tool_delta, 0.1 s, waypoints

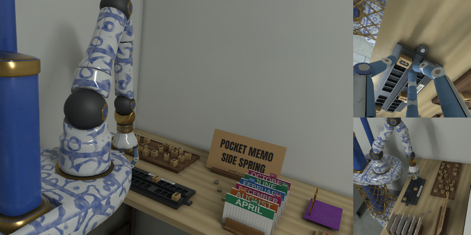R -138 563 1096, 5 100 3, 53 -5 85, 26, tips 0 -43 146, 8 5 146, -8 5 146. Base. Camera 611, 3 30 95, 99 -10 0

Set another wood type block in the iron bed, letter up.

R483570474501501489499t500500500i500500500m500500500 B500500500
